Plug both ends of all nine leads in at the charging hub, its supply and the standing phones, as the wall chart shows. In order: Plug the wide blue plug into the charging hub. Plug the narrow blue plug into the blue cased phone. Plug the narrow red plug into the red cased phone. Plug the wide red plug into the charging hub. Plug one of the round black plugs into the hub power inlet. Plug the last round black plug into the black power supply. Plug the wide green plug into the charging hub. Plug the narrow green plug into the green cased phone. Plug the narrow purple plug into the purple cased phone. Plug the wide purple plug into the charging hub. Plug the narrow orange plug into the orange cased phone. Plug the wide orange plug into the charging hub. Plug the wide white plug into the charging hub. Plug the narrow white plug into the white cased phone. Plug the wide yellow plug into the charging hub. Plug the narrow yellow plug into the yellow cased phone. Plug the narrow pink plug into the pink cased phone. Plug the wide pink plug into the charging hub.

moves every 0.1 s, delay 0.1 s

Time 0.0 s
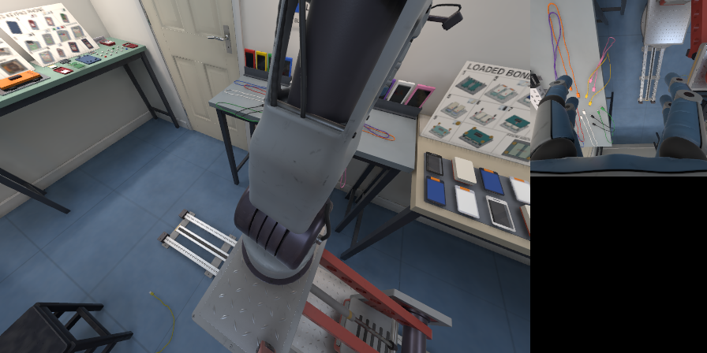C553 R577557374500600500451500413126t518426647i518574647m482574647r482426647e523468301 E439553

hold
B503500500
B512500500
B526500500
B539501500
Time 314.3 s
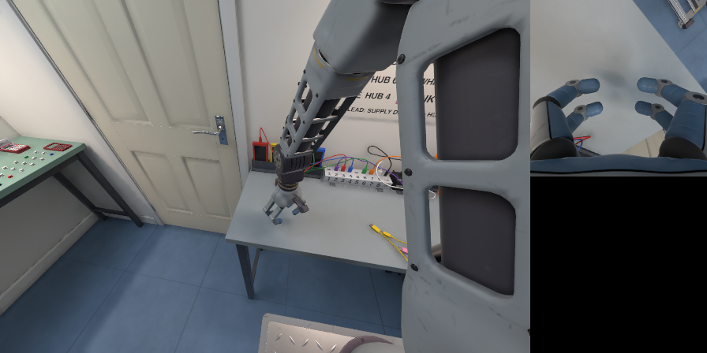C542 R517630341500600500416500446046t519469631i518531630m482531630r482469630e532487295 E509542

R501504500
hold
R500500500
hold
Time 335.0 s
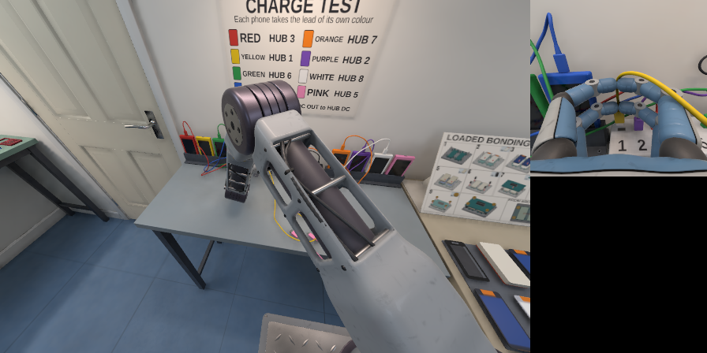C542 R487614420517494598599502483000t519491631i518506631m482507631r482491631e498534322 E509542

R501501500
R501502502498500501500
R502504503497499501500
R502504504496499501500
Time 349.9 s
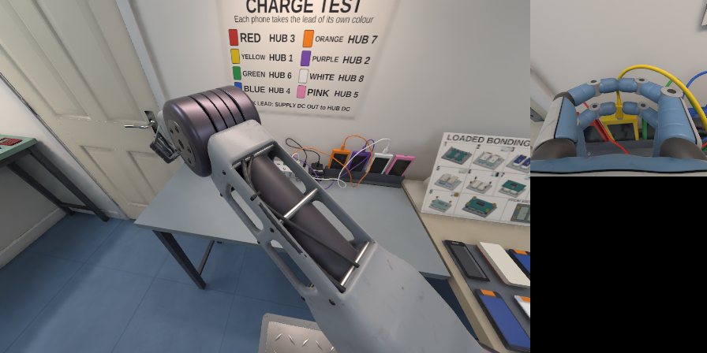C542 R431589430510513599598513488000t519493630i518506631m482511629r482489629e482533309 E509542

R496505508510495489500
R500504504505497494500
R500505502
R501504501
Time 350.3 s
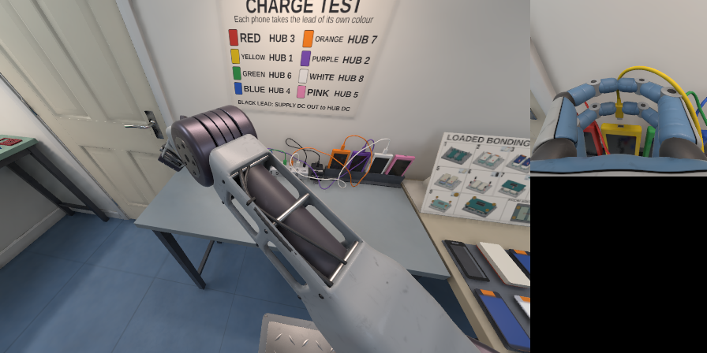C542 R428590433505500600600501495000t519493630i518506631m482511629r482489629e480541312 E509542

R500504500
R501503500
hold
hold
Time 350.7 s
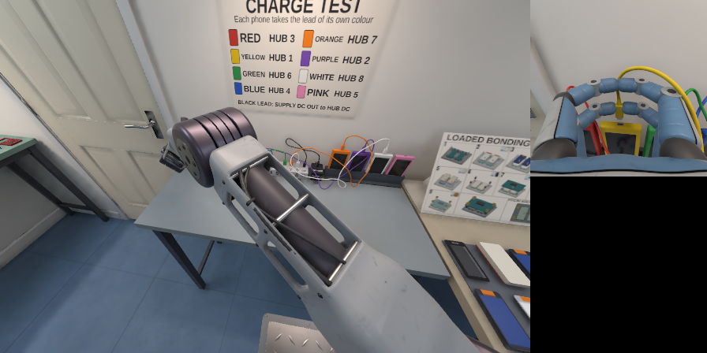C542 R429591433505500600600501495000t519493630i518506631m482511629r482489629e480542312 E509542

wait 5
R500502500501500500500
R500504501502499500500
R500507501502499500500
R500506501502499500500
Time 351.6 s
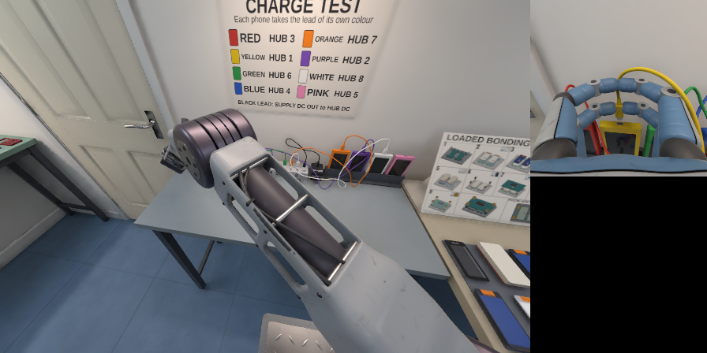C542 R429592433505499600600501495000t519493630i518506630m482511629r482489629e480543312 E509542

R500506500
R500506500
R500506500
R500507500
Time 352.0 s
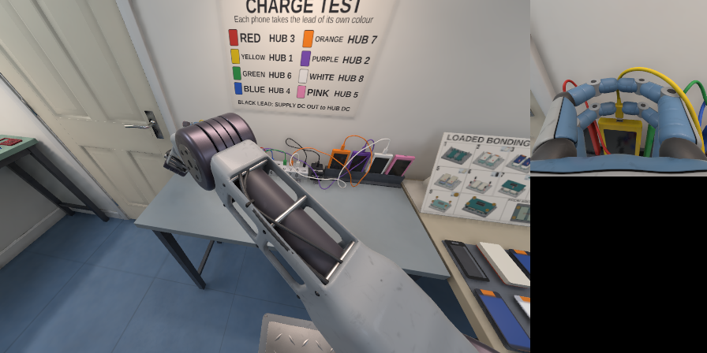C542 R429595434504497600600501496000t519493630i518506630m482511629r482489629e480545313 E509542

R500507500
R500508500
R500510500
R500511500
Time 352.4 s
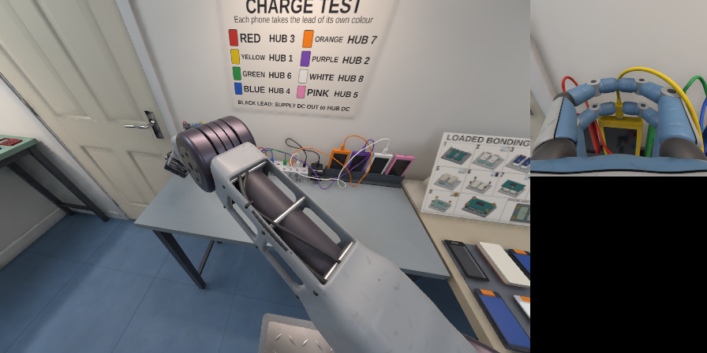C542 R429596434504497600600501496000t519493631i518506630m482511629r482489629e479546314 E509542

R500512500
R500514500
R500514500
R501516500
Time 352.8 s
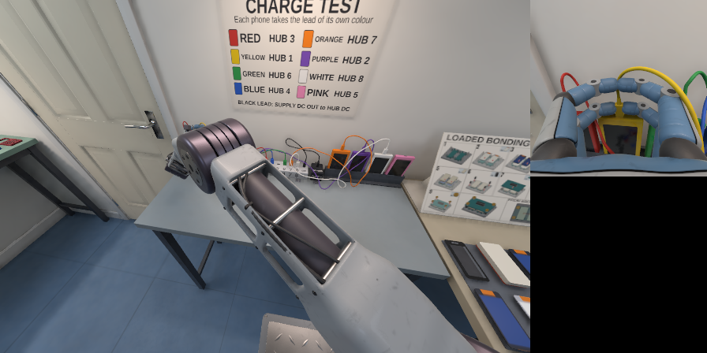C542 R428597434504497600600501496000t519493631i518506630m482511629r482489629e479548314 E509542

R501518500
R500500500500500500500
hold
hold
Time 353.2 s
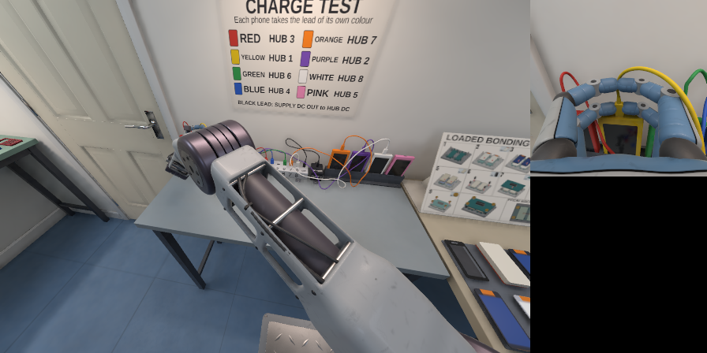C542 R429597434504497600600502496000t519493631i518506630m482511629r482489629e479547314 E509542

R500501500500500500500
hold
hold
R500501499t500512490i500481485m500481488r500519488
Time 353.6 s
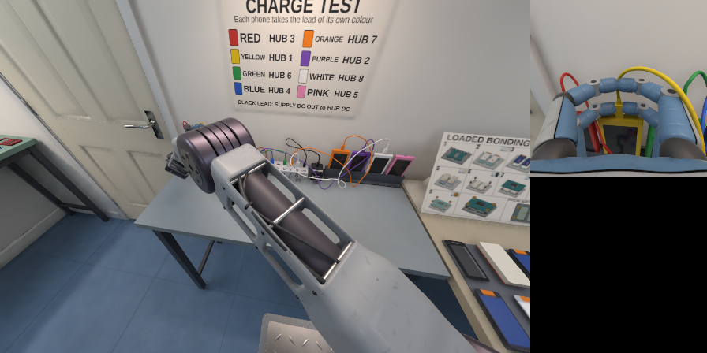C542 R429597434504497600600502496000t519493631i518506630m482511629r482489629e479547314 E509542

R500500498t500501496i500494493m500493495r500507495
R500500498t500485499i500515499m500511500r500489500
R500499497t499477500i500525500m500519501r500481501
R500499493t499476502i500528502m500521502r500479502
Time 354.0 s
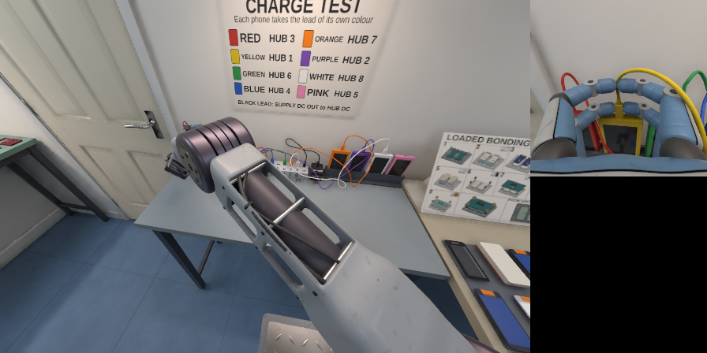C542 R429597433504497600600502496008t519486629i518510628m482515629r482485629e479546313 E509542

R499498487t500487501i500517501m500514501r500486501
R499498478i500507500m500506500r500494500
R499499470m500501500r500499500
R499498462t500501500
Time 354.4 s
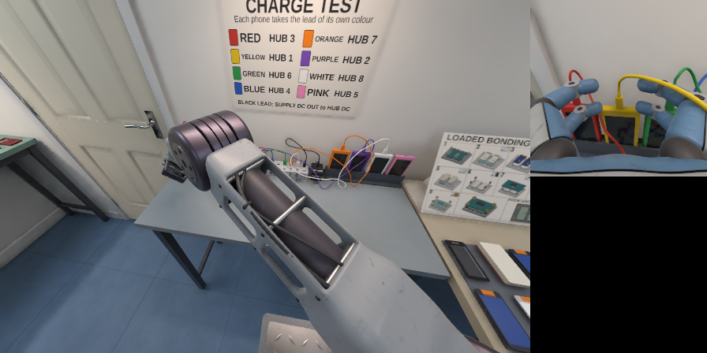C542 R428597426504497600600501496047t519468631i518532630m482532630r482468630e479543311 E509542

R498498458499500499500
R500496460498499498500i500500501
R504496464495499497500
R517495465489503500500
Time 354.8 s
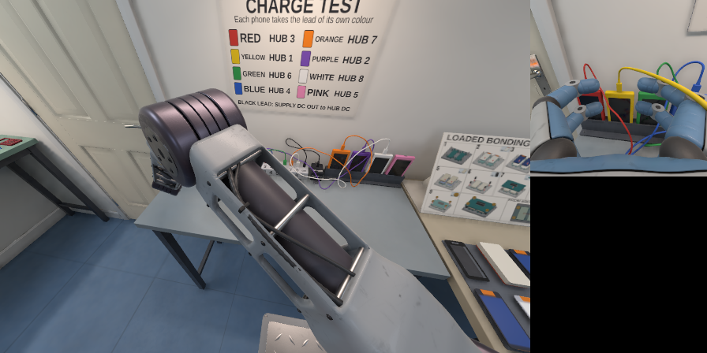C542 R428596410502499600600500498047t519469631i518532631m482531631r482469631e477532304 E509542

R530494463483508504500
R544495467479514510500
R553498472476518513500
R558501476477519515500
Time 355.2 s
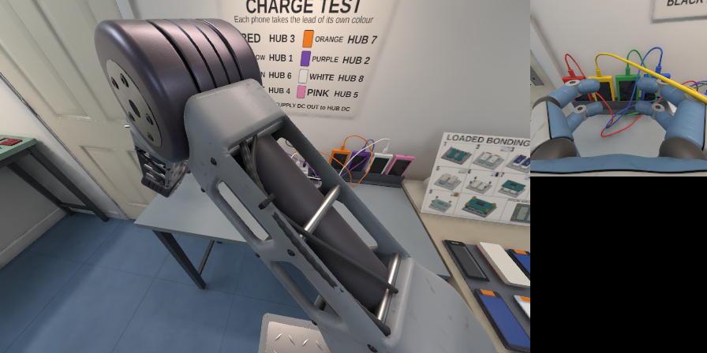C542 R445595395516527595598507481047t519469631i518532631m482531631r482469631e485510293 E509542

R560503477478519515500
R561506477480520515500
R561507476482520515500
R560510476483519514500
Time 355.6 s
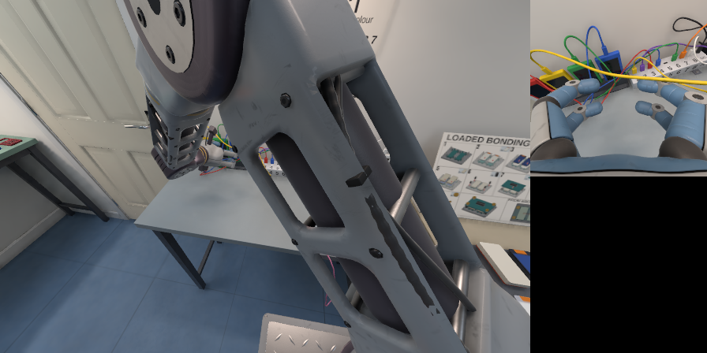C542 R467597386529552580589517457047t519469631i518532631m482531631r482469631e495499290 E509542

R560511475484519514500
R558512473485520514500
R557513471486521514500
R556515469487521515500
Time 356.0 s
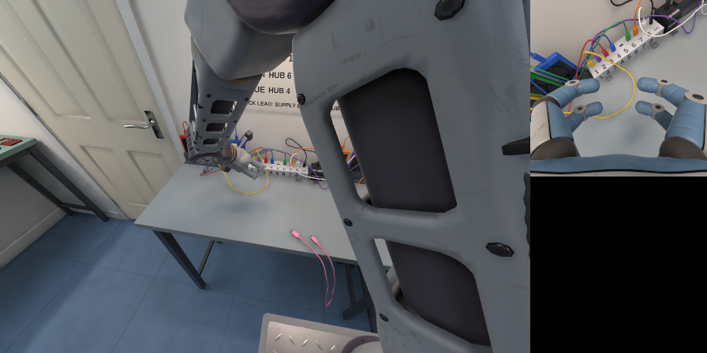C542 R490602374535573559570521432047t519469631i518532631m482531631r482469631e509490287 E509542

R555516467488522515500
R553516465488523514500
R551517464489524514500
R550518462490525514500
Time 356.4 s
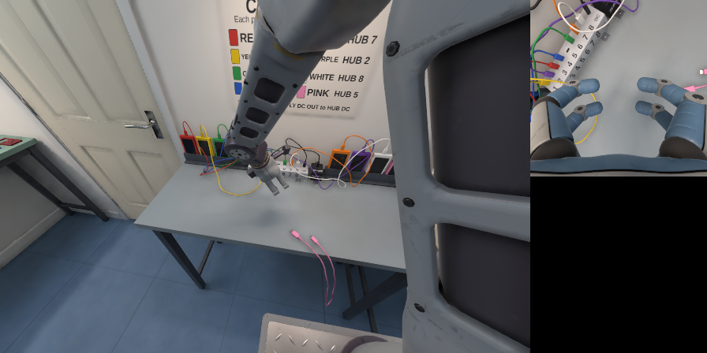C542 R512609360533588535541520411047t519469631i518532631m482531631r482469631e522483284 E509542

R549519460491527514500
R546521459491529514500
R543521458492530514500
R539522459493531514500
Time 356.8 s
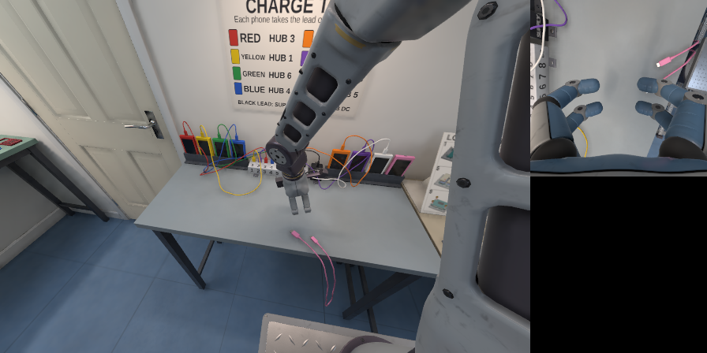C542 R531617343523596513501513401047t519469631i518532631m482531631r482469631e533480283 E509542

R534521461494531513500
R528521464495532512500
R523520467496532511500
R516519474497530509500
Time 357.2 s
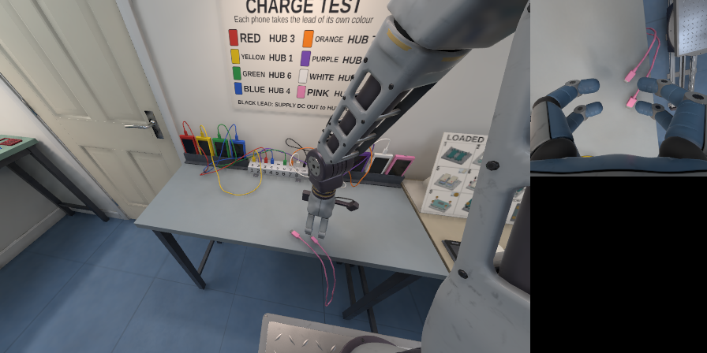C542 R544626326508600499456502410047t519469631i518532631m482531631r482469631e543479284 E509542

R510517481499526507500
R505513488500520505500
R503509493500514503500
R500506497500508502500
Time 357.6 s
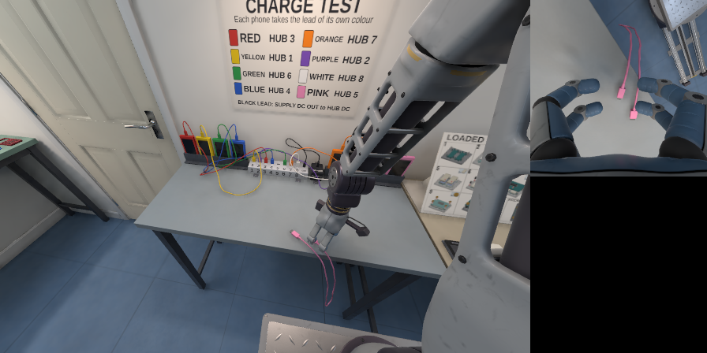C542 R547632319497600497429496430047t519469631i518532631m482531631r482469631e549481288 E509542

R500504499500503501500
R500503500
hold
hold
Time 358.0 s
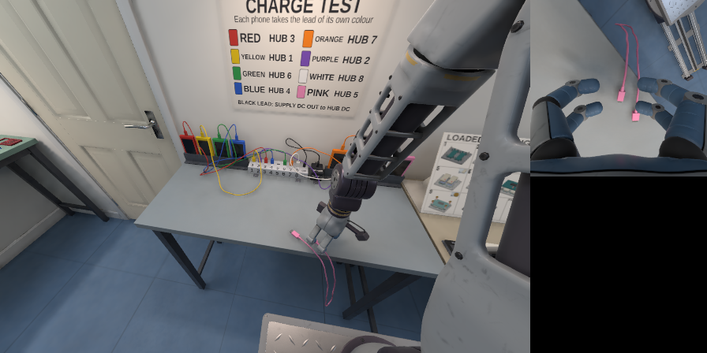C542 R547633319496600497426495433047t519469631i518532631m482531631r482469631e549482289 E509542

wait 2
R498506499499503500500t500502500i500497499m500496500r500503500
R496512498499506499500t500504500i500496499m500495500r500505500
R496516497499508499500t500504500m500495500
R496515497499508499500t500505500i500495500m500495500r500505500
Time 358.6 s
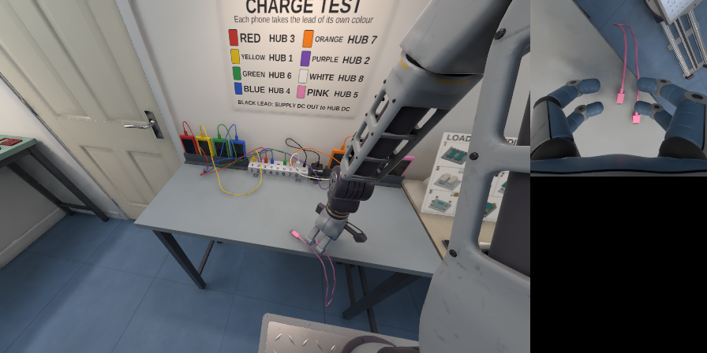C542 R546636319496600496423495436043t519471631i518530631m482529631r482471631e549483292 E509542

R497514498499507499500t500504500i500495500m500495500r500505500
R497513498499505499500m500495500r500505500
R499511499t500502500i500495500m500495500r500505500
R500509500t500502500i500495500m500495500r500505500
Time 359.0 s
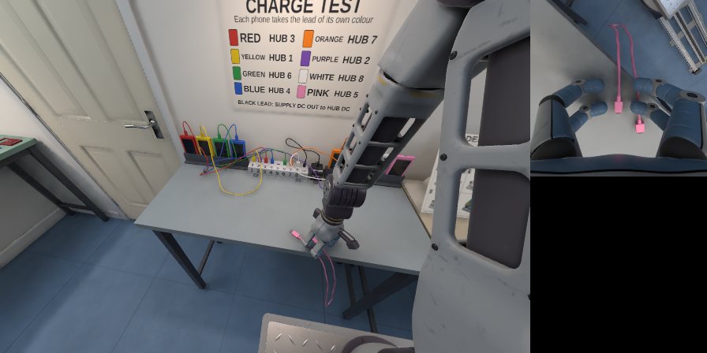C542 R545641318498600495418495444033t519476631i518524630m482523631r482476630e547487298 E509542

R500506500t500503500m500495500r500505500
Rt500503500i500495500m500495500
R499505499t500503500i500495500m500495500r500504501
Rt500503500m500495500r500503501
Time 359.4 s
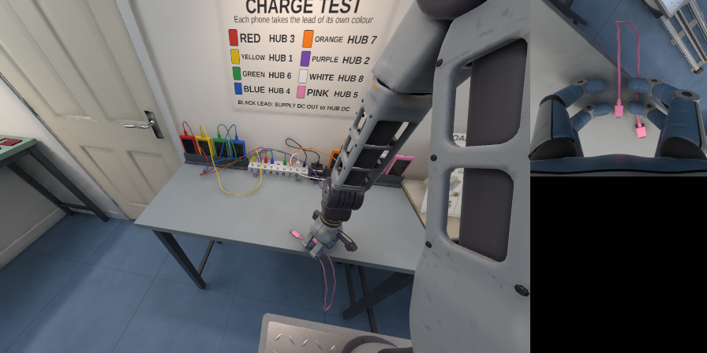C542 R545643318498600495417495444024t519479630i518519630m482519630r482482629e547489300 E509542

Rt500503501i500495500m500495500r500503501
Rt500504501i500495500r500503501
Rm500496501r500503502
Rt500503501i500495500m500496501r500503502
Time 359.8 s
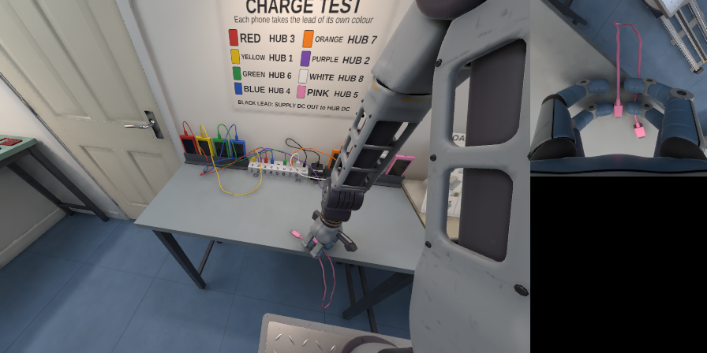C542 R545643318498600495417495444016t519482630i518514630m482516630r482485629e547489300 E509542

Rt500503501i500495500m500496501r500503502
Rt500504501m500495501r500503502
Ri500495500r500499501
Rt500504500i500495500m500500501
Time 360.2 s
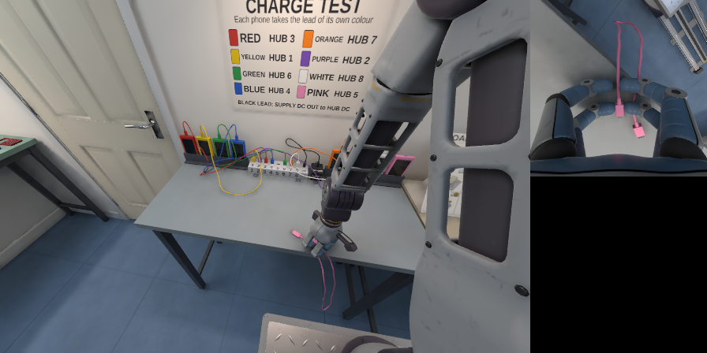C542 R545643318497600495417495444007t519486630i518509631m482514630r482488629e547488300 E509542

Rt500504500i500495500m500501500
Ri500495500
Rt500504501i500495500
Ri500499500
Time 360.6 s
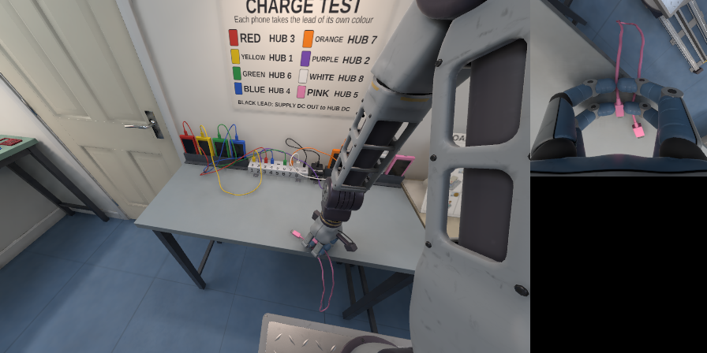C542 R545643318497600495417495444000t519490630i518506631m482514630r482487629e547489300 E509542

Rt500499500i500498499m500499500r500500501
Rt500505496i500489493m500490495r500509496
Rt500510493i500481487m500482490r500516491
Rt500514491i500478484m500479487r500520488
